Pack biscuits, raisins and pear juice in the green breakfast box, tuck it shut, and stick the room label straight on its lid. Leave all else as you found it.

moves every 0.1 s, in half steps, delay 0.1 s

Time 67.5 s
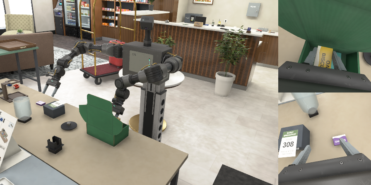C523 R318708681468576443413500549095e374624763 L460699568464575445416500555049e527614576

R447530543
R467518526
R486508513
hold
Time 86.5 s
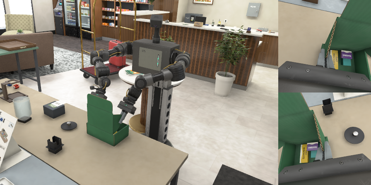C523 R431692590467576445415500552003e428625682 L477692561463576447418500557003e560617599

R506502498499512503500 L496502506498488501500
R504508505490504508500 L504508507487498506500
R506514513478500516500 L508514510477500512500
R508520516471500520500 L511520513468500517500
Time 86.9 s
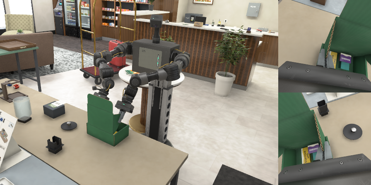C523 R433694591458571443419500559003e428627681 L477693562464570439414500550003e559619599

R508522516468500524500 L511522513466500518500
R508524516468498524500 L511524513465502521500
R508526516468494524500 L511526513465506521500
R505528515468492524500 L510528511465508521500
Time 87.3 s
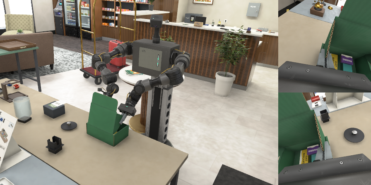C523 R435698594450549428418501557003e425632685 L479698565454549425415500552003e564625598

R505526513469492521500 L510526511468508517500
R503518509479494513500 L508518506479506512500
hold
hold
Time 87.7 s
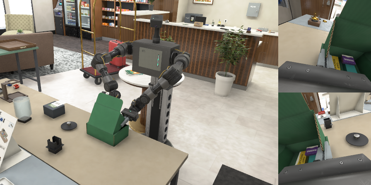C523 R435701595449532420415500553003e428630682 L480701566447532421417500556002e557623600

R501502502502500499500
hold
R500502500
L500500500502500499517
hold
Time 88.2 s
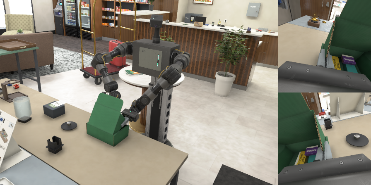C523 R435701595449532420415500553002e427630682 L480701566447532421417500556002e558623600

hold
hold
hold
hold
